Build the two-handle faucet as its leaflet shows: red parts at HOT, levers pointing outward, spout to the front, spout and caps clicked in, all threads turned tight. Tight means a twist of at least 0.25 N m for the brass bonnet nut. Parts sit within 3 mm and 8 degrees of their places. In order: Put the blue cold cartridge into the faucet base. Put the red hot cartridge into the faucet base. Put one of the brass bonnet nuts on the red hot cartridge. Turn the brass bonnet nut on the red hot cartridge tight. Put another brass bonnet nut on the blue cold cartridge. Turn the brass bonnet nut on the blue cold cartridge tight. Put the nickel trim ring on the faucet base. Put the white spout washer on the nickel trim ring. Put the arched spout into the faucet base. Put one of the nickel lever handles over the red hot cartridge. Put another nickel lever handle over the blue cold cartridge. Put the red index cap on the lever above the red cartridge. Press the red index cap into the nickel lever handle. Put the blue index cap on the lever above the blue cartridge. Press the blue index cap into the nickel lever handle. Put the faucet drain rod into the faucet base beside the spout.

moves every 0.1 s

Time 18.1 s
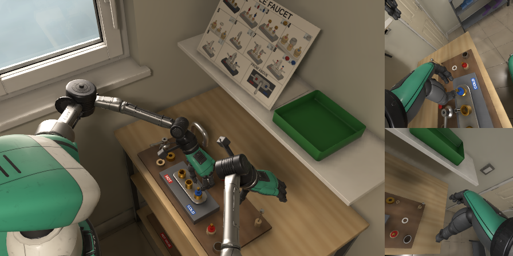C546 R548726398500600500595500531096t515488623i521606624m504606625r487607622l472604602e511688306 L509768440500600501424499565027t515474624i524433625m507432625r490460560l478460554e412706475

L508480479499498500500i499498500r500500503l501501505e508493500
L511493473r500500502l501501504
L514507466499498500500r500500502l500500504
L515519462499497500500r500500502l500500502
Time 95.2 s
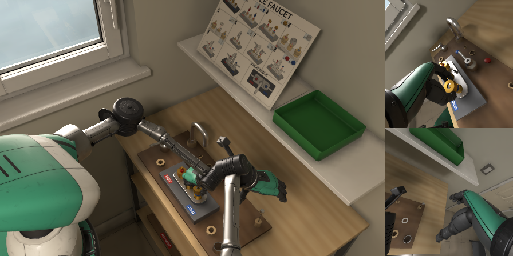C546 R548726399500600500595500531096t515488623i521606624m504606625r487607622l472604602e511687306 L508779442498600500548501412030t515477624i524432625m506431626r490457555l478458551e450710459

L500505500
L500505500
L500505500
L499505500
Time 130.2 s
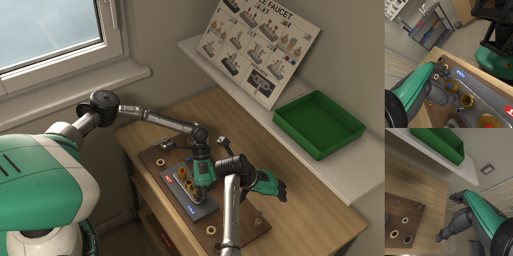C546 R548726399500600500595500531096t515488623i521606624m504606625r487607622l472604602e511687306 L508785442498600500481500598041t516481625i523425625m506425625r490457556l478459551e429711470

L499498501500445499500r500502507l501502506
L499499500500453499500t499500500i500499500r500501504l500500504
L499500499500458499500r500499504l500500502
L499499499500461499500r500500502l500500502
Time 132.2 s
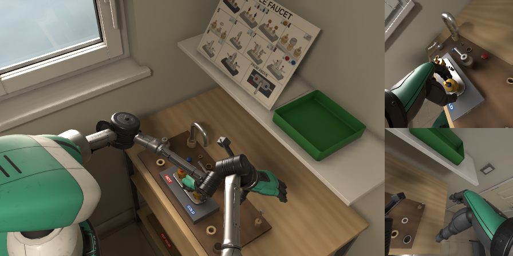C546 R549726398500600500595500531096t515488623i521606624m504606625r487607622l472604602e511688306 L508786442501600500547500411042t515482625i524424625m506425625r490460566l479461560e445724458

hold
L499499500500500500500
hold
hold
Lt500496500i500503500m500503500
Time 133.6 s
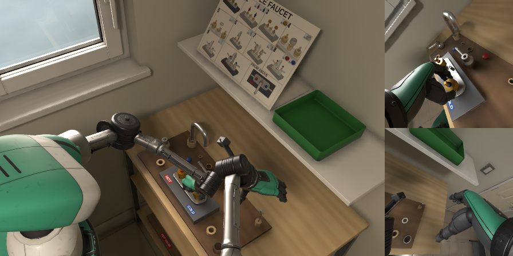C546 R548726398500600500595500531096t515488623i521606624m504606625r487607622l472604602e511688306 L508786442500600500547500412029t514473624i524429625m505430625r490460564l479461557e446724457

L500499501500542499500e480486520
L500499501499553499500r500500497
L500499501499555500500t506465485r500500497l500500498
L500500501500556500500e461481523
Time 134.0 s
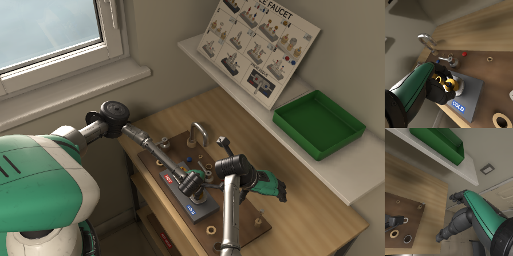C546 R548726398500600501595500531096t515488623i521606624m504606625r487607622l472604602e511688306 L507786442500600499480499402029t514474624i525430625m506430625r490460560l479460554e435718466

L500500500500556499500r500499497l500500498
L500499500499556499500
L500499500499556499500
L501500499499555499500r499499499l500499499
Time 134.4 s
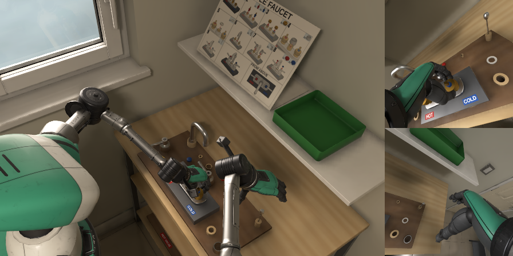C546 R548726399500600500595500531096t515488623i521606624m504606625r487607622l472604602e511687306 L507786443500600499416500446029t515474624i525430625m506431625r490459557l479460552e418711474

L500500499499553500500e477483506
L500499499499546500500
L501500499499538499500i496520494r500499499l500499499
L501500498499534499500
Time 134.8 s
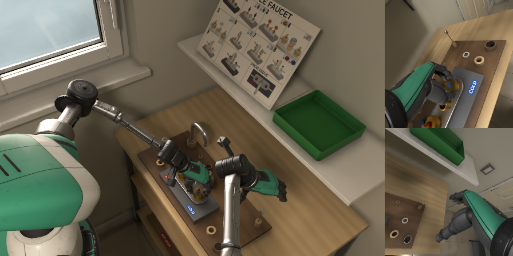C546 R548726399500600500595500531096t515488623i521606624m504606625r487607622l472604602e511687306 L508786443499600499400499510029t515474624i525430625m505431625r490458557l478459551e411705475

L500499499499532499500
L501500499500532500500
L501500499500532500500
L500500499500531500500e515502498
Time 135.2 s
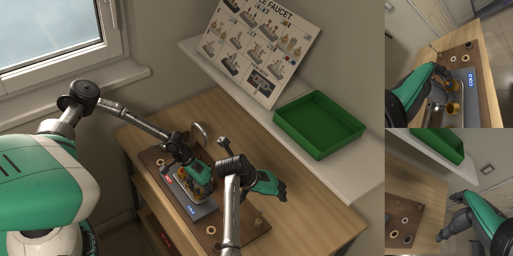C546 R548726399500600500595500531096t515488623i521606624m504606625r487607622l472604602e511687306 L508786443499600499412499548029t515474624i524430625m506432624r490458556l478458551e414705475

L500500499499528500500m500515494r500499500
L500500498499524500500
L500500498500521500500
L500500499500521500500
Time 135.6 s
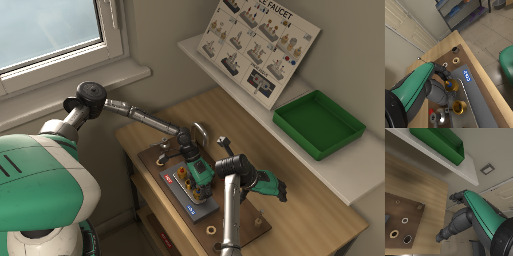C546 R548726399500600500595500531096t515488623i521606624m504606625r487607622l472604602e511688306 L508786443499600499439500579029t516474624i524430625m506431624r490457556l478458551e419707474

L500500499500521500500
L500501499500521500500
L500501499500520500500e519503494
L500501498500520500500t502464485
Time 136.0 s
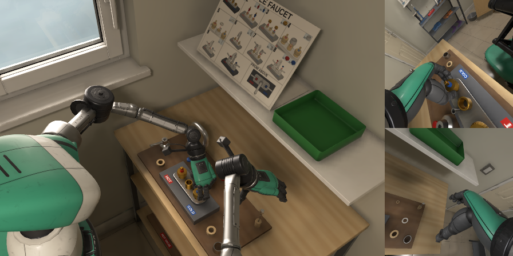C546 R548726399500600500595500531096t515488623i521606624m504606625r487607622l472604602e511687306 L508786443499600499464501593029t516474624i524430625m506432624r490457556l478458551e426709472

L499501499500521500500
L499501499500521501500
L500501499500521501500
L500501499501521500500
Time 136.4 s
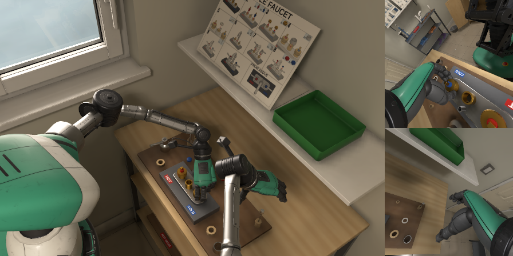C546 R548726399500600500595500531096t515488623i521606624m504606625r487607622l472604602e511687306 L508786442499600499493501600029t516474624i524430625m505432624r490457556l478458551e433710469

L499500499501521500500
L499500499500521501500e520499490
L500500499500521501500
L500500499500520500500t499463485m501515495
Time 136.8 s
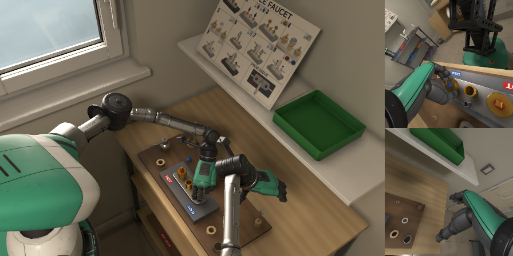C546 R548726399500600500595500531096t515488623i521606624m504606625r487607622l472604602e511687306 L508786442499600499522501598028t519474624i523430625m505432624r490457556l478458551e441711465

L499500499501515500500
L499500500501511500500t496464484m501513495
L498500500500508501500
L498500500500507501500t495463485
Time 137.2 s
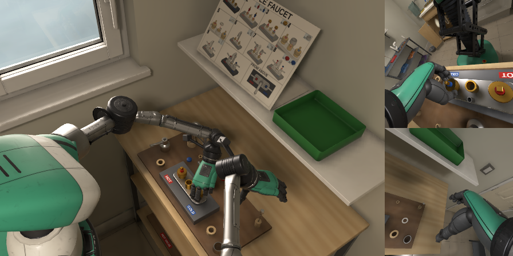C546 R548726398500600500595500531096t515488623i521606624m504606625r487607622l472604602e511687306 L509786442499600499538501592028t520474624i523429625m506433625r490457556l478458551e444711463

L498500500501507500500
L499500500501508500500t494464485
L499499500500499500500
hold
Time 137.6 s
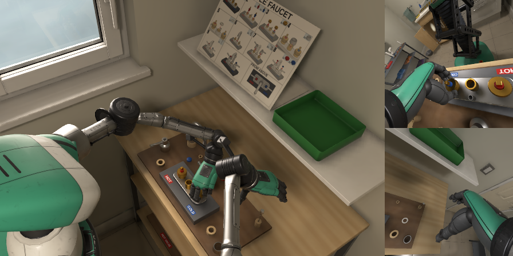C546 R548726398500600501595500531096t515488623i521606624m504606625r487607622l472604602e511687306 L509786442499600499543501590028t519474624i523429625m506433625r490457556l478458551e446712462

Lt493463484
hold
hold
L500500499t497474491i499514496m500510496
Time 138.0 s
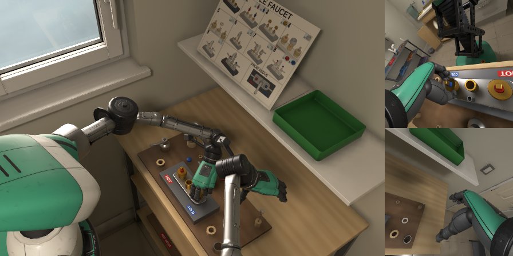C546 R548726399500600500595500531096t515488623i521606624m504606625r487607622l472604602e511687306 L509786442499600499540501592029t516474624i523429625m506432625r490457556l478458551e445712462

Lt499492498i500504499m500503499
L499499499t500501500i500499500m500499500
L499497500t500501500
L500492500t500501500i500498500m500498500
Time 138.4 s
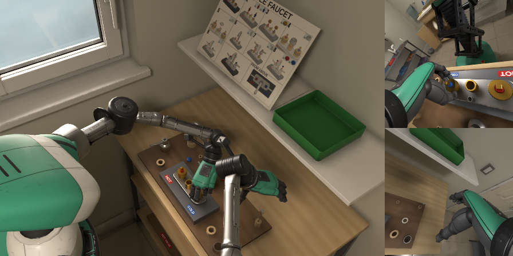C546 R548726399500600500595500531096t515488623i521606624m504606625r487607622l472604602e511687306 L508785442499600499541501591033t517477624i523428625m506430625r490457556l478458551e445712462

L500485499500500500500t500501500i500497500m500498500
L502478495500498500500t499507499i500494500m500493500r500501502l500501501
L504474490500497500500t499507500i500494500r500503503l500501504
L508478479500496500500t498505500i500497500r500502506l501502506e503490500
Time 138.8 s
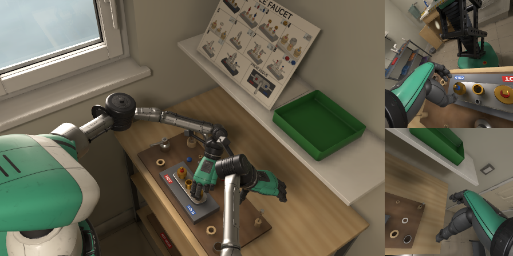C546 R548726399500600500595500531096t515488623i521606624m504606625r487607622l472604602e511687306 L510776439499600499538501592045t516483624i524422625m506424625r490459558l478460553e444709464

L511487469500495500500i500501500r500500504e506493497
L515498458500493500500t499500500r500500503l500500502e512500492
L518506451500491500500r500500502l500500502e515505488
L518513449500490500500r500500502l501501502e516508486
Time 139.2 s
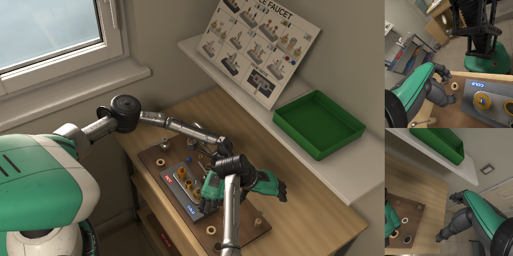C546 R548726398500600500595500531096t515488623i521606624m504606625r487607622l472604602e511687306 L516776421499600500528501596046t515484624i524423625m506423625r490459563l478460557e448708461

L518518450500490500500r500500502l501501503e518510483
L517522452500491500500r500500502e519512481
L516523456500492499500r500500502e518512480
L513523464500494499500
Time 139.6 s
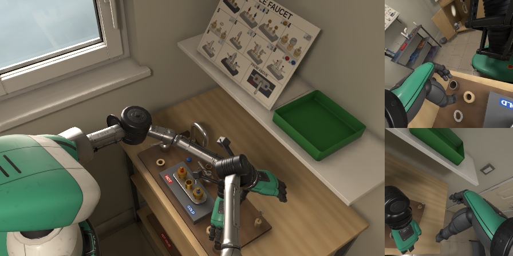C546 R548726398500600500595500531096t515488623i521606624m504606625r487607622l472604602e511688306 L523785402498600500516501599046t515484624i524423625m506423625r490459565l479461560e456712453

L510520473500496499500r500501501
L505517485500497499500
L502512494
L500507500
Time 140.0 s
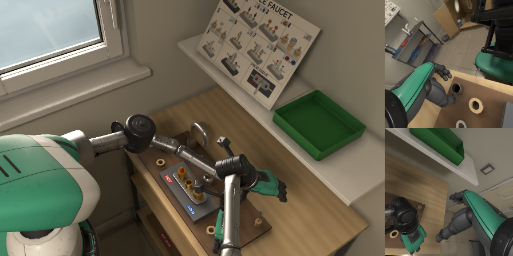C546 R548726398500600500595500531096t515488623i521606624m504606625r487607622l472604602e511687306 L525792397498600500513500599046t515484624i524423625m506423625r490460566l479461560e459716448

hold
hold
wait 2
L500505501
L501510501500499501500
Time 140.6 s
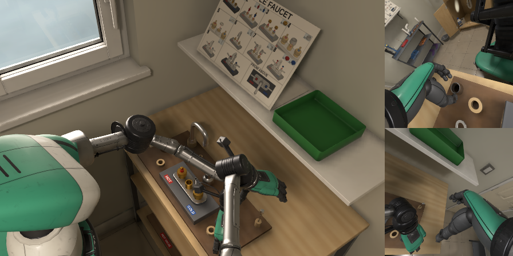C546 R548726398500600501595500531096t515488623i521606624m504606625r487607622l472604602e511687306 L525792397499600500513500599046t515484624i524423625m506423625r490460566l479461560e459717447

L501515501
L500516500
L500513500
L500509500
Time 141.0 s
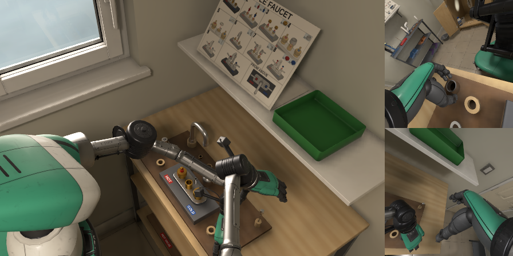C546 R548726398500600500595500531096t515488623i521606624m504606625r487607622l472604602e511687306 L525799397498600500512501599046t515484624i524423625m506423625r490460566l479461560e460721445

L500504500
hold
hold
Lt500497500i500502500m500502500
Lt500495500i500505500m500504500
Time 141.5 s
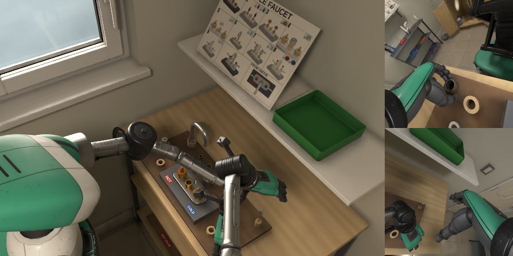C546 R548726398500600500595500531096t515488623i521606624m504606625r487607622l472604602e511687306 L525800397498600500512501599045t515483624i524424625m506423625r490460566l479461560e460721444

Lm500504500
Lt500496500i500504500m500504500
Lt500496500i500504500m500504500
Li500504500m500504500
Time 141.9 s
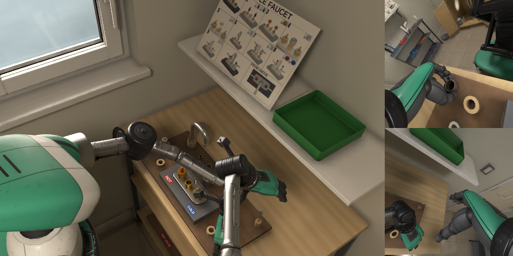C546 R548726398500600500595500531096t515488623i521606624m504606625r487607622l472604602e511687306 L525800397498600500512501599033t516478624i524429625m506429625r490460566l479461560e460721444

Lt499496500i500501500m500504500
Lt500501500i500499500m500504500
Lt500499500i500501500m501500500
Lt500495499i500504499m500501499r500500499l500500499
Lt500491498i500505499m500502499r500500497l500500497
Lt500493498i500503499l501500497
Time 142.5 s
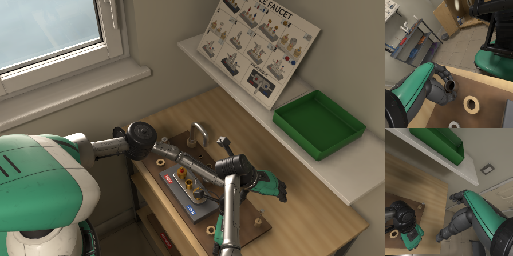C546 R548726398500600500595500531096t515488623i521606624m504606625r487607622l472604602e511687306 L525800397498600500512501599031t515477624i524431625m506431625r490460565l479461559e460721444

L500499500t501493499i499503500r500500497
L499494500500501500500t501493499i499504499m500503499r500500497l501499497
L499487501500502500500m500504499e501490504
L497479507500506500500t501492499i499506499r500500497
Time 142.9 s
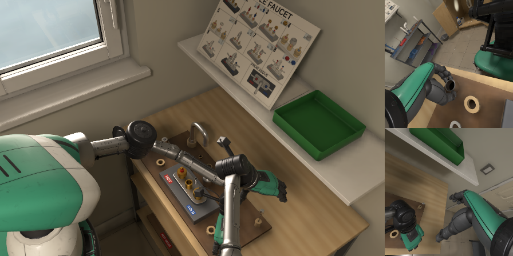C546 R548726398500600500595500531096t515488623i521606624m504606625r487607622l472604602e511687306 L525798397498600500514501599030t515476624i524430625m506431625r490460561l479460555e460720445

L493474514500511500500r500500497l500500498
L489472523500518500500l500500498
L486472530500523500500t501490498m500504499r500499498
L485474534500527500500t501489498i500506499m500505499l500499498
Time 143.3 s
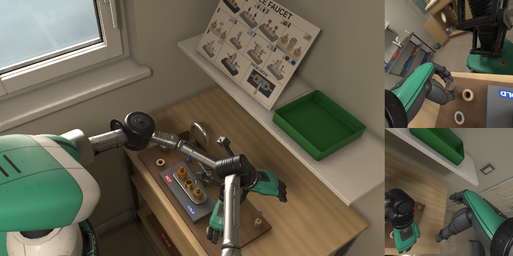C546 R548726398500600501595500531096t515488623i521606624m504606625r487607622l472604602e511687306 L521787406499600500536500593030t515476624i523431625m506432625r491460558l479460553e458714449

L484476534500529501500r499499499e501486503
L485478534500531501500t501488497i499507498r499499499e502485502
L484480534500532501500m500505498l500499499e502486502
L483483534500532501500e499489504
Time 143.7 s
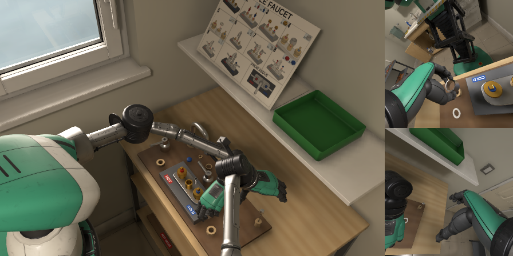C546 R548727398500600500595500531096t515488623i521606624m504606625r487607622l472604602e511688306 L515778420499600500572500570029t515476624i524431625m506432625r490459557l479459551e458709451

L484483535500532501500r500499499e497488505
L483485537501531501500e495488507
L483486537501531501500e493488509
L482489538501530501500e489488512
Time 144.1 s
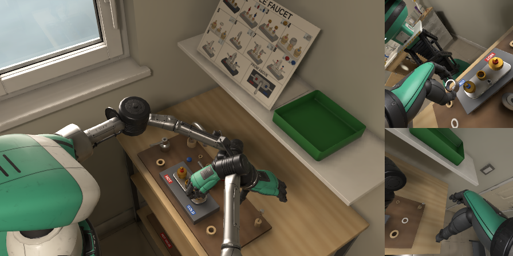C546 R548726398500600500595500531096t515488623i521606624m504606625r487607622l472604602e511687306 L509772433499600500593500537029t515476624i524431625m506432625r490458556l478459551e455703455

L481494538500528501500
L483500536500524500500
L486507531500519500500
L490516521501515500500
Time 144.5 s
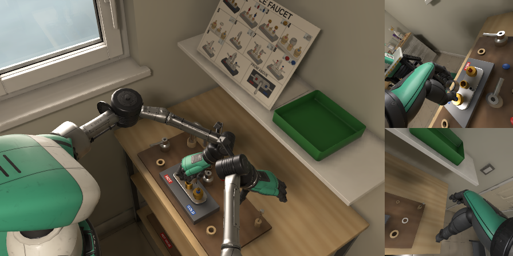C546 R548726399500600500595500531096t515488623i521606624m504606625r487607622l472604602e511687306 L501771449500600500600500498029t515476624i524431625m506432625r490458556l478459551e449701461

L493521512501511501500
L497518505501506501500
L499512501
L500506500
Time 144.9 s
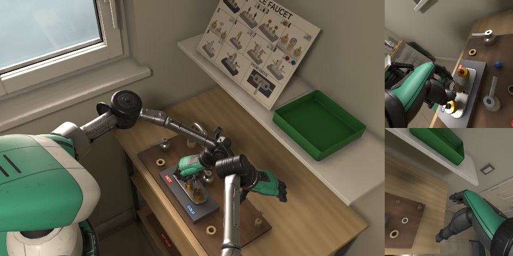C546 R548726398500600500595500531096t515488623i521606624m504606625r487607622l472604602e511687306 L499778453499600501599501488029t515476624i524431625m506432625r490458556l478459551e449704461

L500502500
hold
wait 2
L500500499500500499500
L500502498
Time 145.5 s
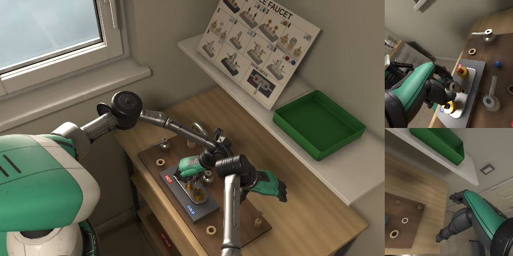C546 R548726398500600500595500531096t515488623i521606624m504606625r487607622l472604602e511687306 L500779453500600501599501488029t515476624i524431625m506432625r490458556l478459551e449704461

L499504498
L499506499t502488498r500499499
L499506500
L500505500
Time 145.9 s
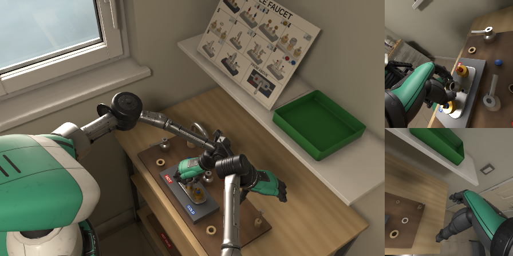C546 R548726398500600500595500531096t515488623i521606624m504606625r487607622l472604602e511687306 L499781452500600501599500488029t516476624i524431625m506432625r490457556l478459551e449705460

L500505500
L500505500e503499498
L500505500
L500505499
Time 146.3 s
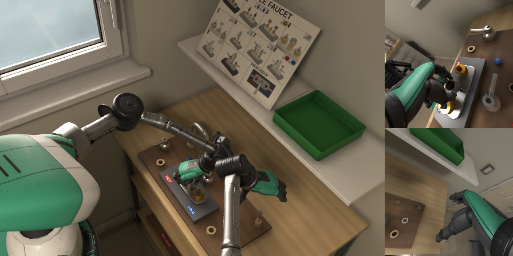C546 R548726399500600500595500531096t515488623i521606624m504606625r487607622l472604602e511687306 L499783452500600501599500488029t516476625i524431625m506432625r490457556l478459551e450705460

L500506499
L500505500
L500505500
L500505500
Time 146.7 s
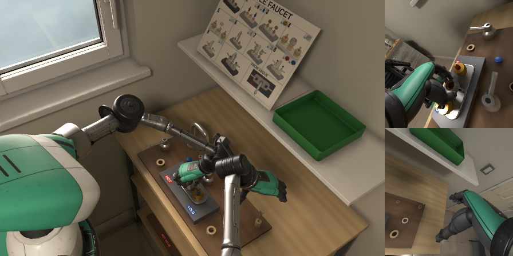C546 R548726399500600500595500531096t515488623i521606624m504606625r487607622l472604602e511687306 L499786452500600501599500488029t516476625i524431625m506432625r490457556l478459551e450706459

L500505499
L500504500
L500503500
L500502500
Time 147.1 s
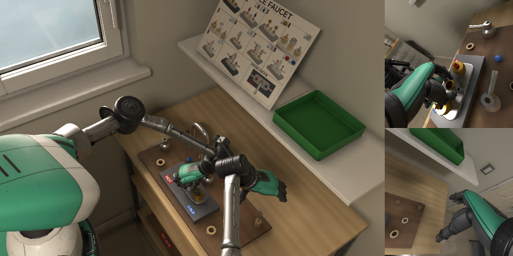C546 R548726399500600500595500531096t515488623i521606624m504606625r487607622l472604602e511687306 L499788452500600501599500488029t516476625i524431625m506432625r490457556l478459551e450707459

L500502500
Lt500488497i500507499
L500499500
hold
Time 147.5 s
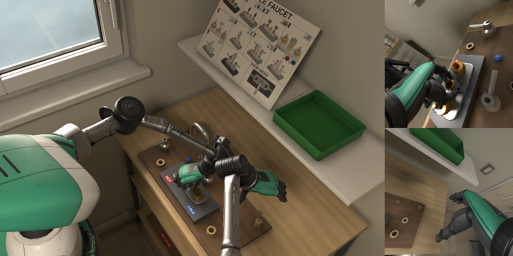C546 R548726398500600501595500531096t515488623i521606624m504606625r487607622l472604602e511687306 L499788452500600501599500488029t516476625i524431625m506432625r490457556l478459551e450708459

L500500500
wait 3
Lt500489497m500504499
L500501500t500495499i499503500m500502500
L500500500t500501500i500499500m500499500
L500498500i500499500
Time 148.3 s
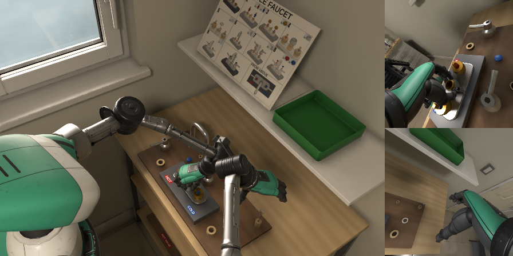C546 R548726398500600501595500531096t515488623i521606624m504606625r487607622l472604602e511687306 L499788452500600501599500488030t516476624i524430626m506432625r490457556l478459551e450708459

L500494500t500502500i500498500m500498500
L500490500t500502500i500498500m500498500
L499485500t500504500i500496500m500496500
L500482499t500503500i500497500r500501504l500500503
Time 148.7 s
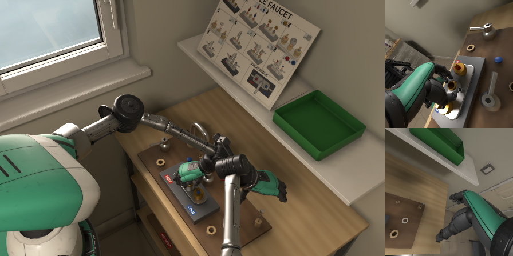C546 R548726399500600500595500531096t515488623i521606624m504606625r487607622l472604602e511687306 L500786452500600501599500488034t516478624i525428626m506430625r490457556l478459551e450706460

L501486498r500501503l500501503
L502493498i499500500m500499500r500502507l501502506
Lr500501504l500501503
L501499499
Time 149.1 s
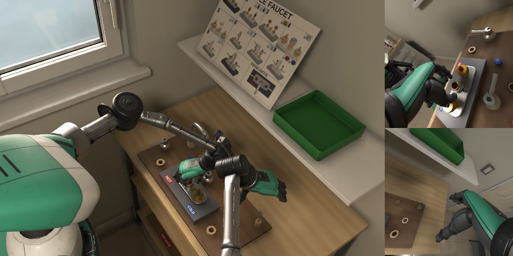C546 R548726398500600500595500531096t515488623i521606624m504606625r487607622l472604602e511687306 L500781452500600501599500488039t516481624i524426626m506427625r490459562l479460556e449705460

Lr500500502l500500502
Lt499500500r500500502
hold
Lt499503501i499496501m500504498r500501501
Lt500512502i497485502m499517488r500501501l501501501
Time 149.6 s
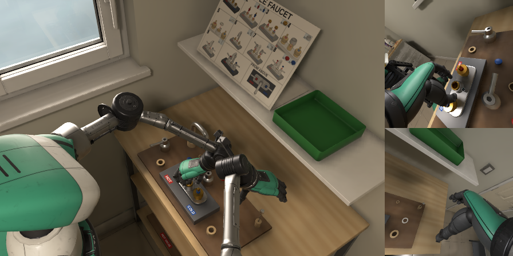C546 R548726398500600500595500531096t515488623i521606624m504606625r487607622l472604602e511687306 L500781451500600501599500488041t515483625i523423627m506429624r490460564l478460558e450705460

Lt500523501i495475500m499529468r500501501
Lt501526498i493475497m500524458r500500501l500500501
Lt500520497i494484496m501512464l500500501
Lm501503484
